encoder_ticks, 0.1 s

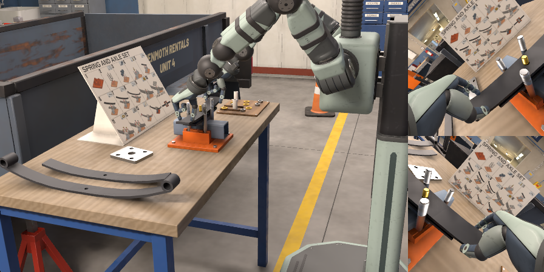R joints 128 3 62 103 54 7 15, 503 51 914, 1 20 -98, 100 -2 0, 25, tips 15 14 104, 11 65 105, 5 38 53, -9 36 47. L joints 159 30 -5 116 5 -4 -23, 506 300 925, 1 -14 -99, -100 0 -1, 17, tips 13 -19 104, 14 -60 106, 5 -38 53, -8 -36 47. Torso joints 634. Base. Camera -78 1645 1388, 34 -88 -34, -94 -35 -3
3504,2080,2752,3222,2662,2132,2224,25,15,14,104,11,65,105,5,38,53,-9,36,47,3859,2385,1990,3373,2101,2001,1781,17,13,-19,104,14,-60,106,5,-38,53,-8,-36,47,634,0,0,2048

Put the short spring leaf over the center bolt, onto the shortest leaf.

3501,2082,2749,3227,2662,2138,2229,10,18,41,97,15,40,98,5,38,53,-9,36,47,3856,2387,1989,3379,2098,2009,1779,3,15,-42,97,16,-36,97,5,-38,53,-8,-35,48,634,0,0,2048
